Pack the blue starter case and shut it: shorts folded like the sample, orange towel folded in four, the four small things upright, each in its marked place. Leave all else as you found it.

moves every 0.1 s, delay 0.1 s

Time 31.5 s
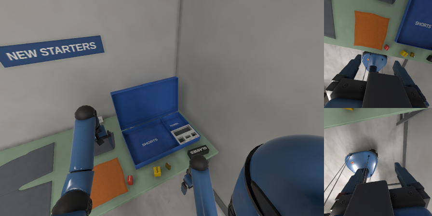C539 R542700332500600500587500549094e545656253 L425655358500600500587500549094e438621283 E471540

hold
E510502
E533506
E566512
E598518
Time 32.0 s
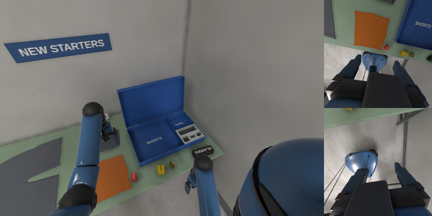C541 R554700327500600500592500538094e548655248 L442655367500600500592500538094e446621291 E478541

E620523
E627524
E618522
E593518
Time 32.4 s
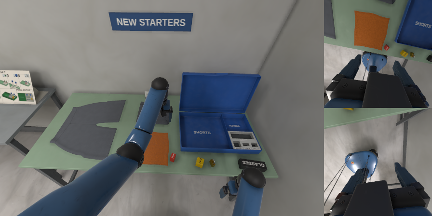C546 R597698290500600500599500487094e552653225 L520652381500600500599500486094e485619313 E508546

E558511
hold
hold
hold
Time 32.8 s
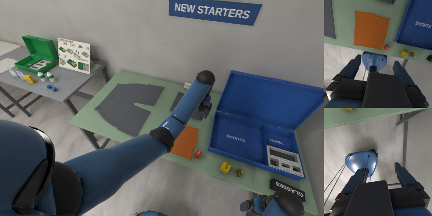C549 R607697271500600500594500467094e550652216 L550652375500600500594500467094e502618316 E520549

hold
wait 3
B502503500
B505508500
B508514500
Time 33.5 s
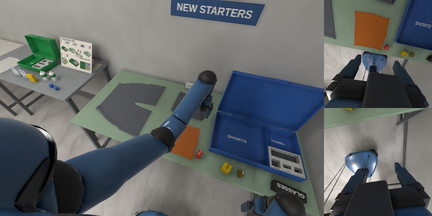C549 R606697271500600500594500467094e549652217 L550652376500600500594500467094e501618317 E520549

B512520500
L497501503 B515526500
B519532500
B522537500
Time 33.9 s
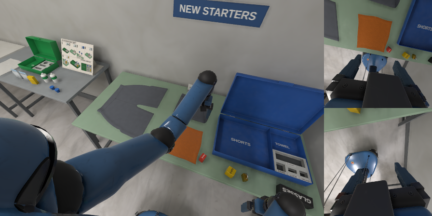C549 R606697271500600500594500467094e548652218 L550652375500600500594500467094e500618319 E520549

B524541500
B526545500
B529549501
B531552501
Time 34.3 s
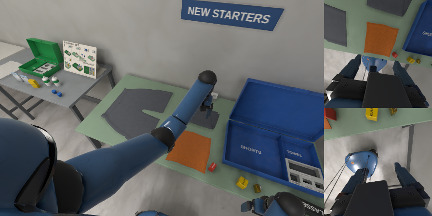C549 R606697271500600500594500467094e547652219 L550652375500600500594500467094e500618319 E520549

B533555500
B534557500
B535559500
B535560500
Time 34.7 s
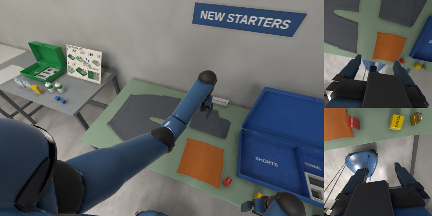C549 R607697270500600500594500467094e547652219 L550652375500600500594500467094e500618319 E520549

B536560500
B536560501
B535559501
B534559500
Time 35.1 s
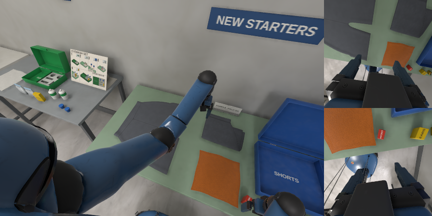C549 R607697270500600500594500467094e548652219 L550652375500600500594500467094e500618319 E520549

B533557500
B532554500
B530550500
B528547500
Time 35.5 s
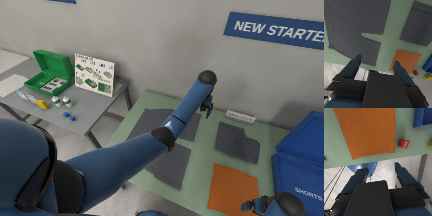C549 R607697270500600500594500467094e549652218 L550652375500600500594500467094e501618318 E520549

B525543501
B523538500
B520533500
B517529500
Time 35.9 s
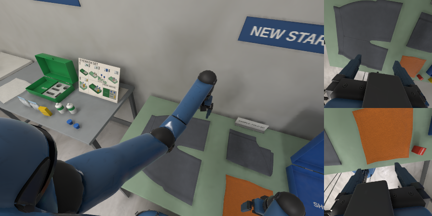C549 R607697270500600500594500467094e549652217 L550652375500600500594500467094e502618317 E520549

B513523500
B510517500
B507511500
B503505500
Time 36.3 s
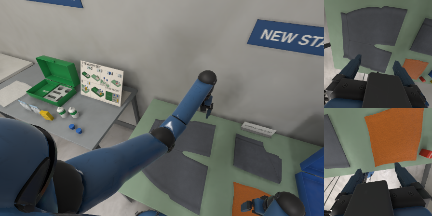C549 R607697270500600500594500467094e550652215 L550652375500600500594500467094e503618316 E520549

hold
hold
hold
hold
